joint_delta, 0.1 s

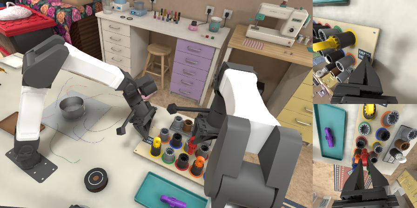R joints 17 13 85 83 90 75, 352 -167 146, 0 1 -100, 85 53 0, 17. L joints 31 24 104 32 65 35, 352 11 27, 5 -52 -85, 3 85 -52, 0. Camera -48 -221 620, 67 34 -66, 51 -86 8

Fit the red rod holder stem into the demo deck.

R522477538484500505490
